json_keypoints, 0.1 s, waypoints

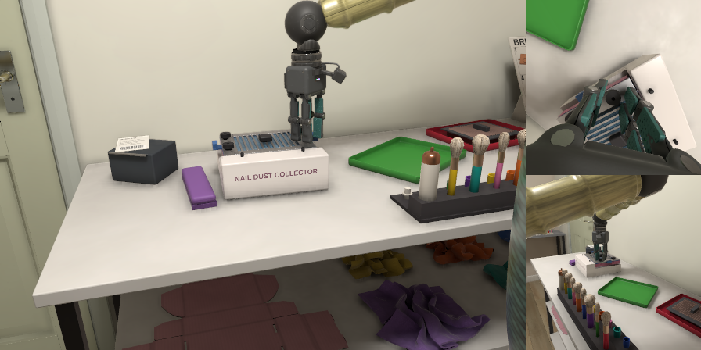R 736 -50 107, 0 0 -100, -36 93 0, 32. Base. Camera -53 512 387, 81 -46 -37, -50 -86 -4
{"arm": {"points": [736.7, -50.1, 227.4, 745.5, -74.3, 107.4, 726.9, -26.0, 107.4]}, "base": [0.0, 0.0, 0.000]}

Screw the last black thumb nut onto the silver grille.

{"arm": {"points": [737.1, -50.2, 228.0, 746.2, -74.3, 107.9, 727.0, -26.2, 108.0]}, "base": [0.0, 0.0, -0.001]}
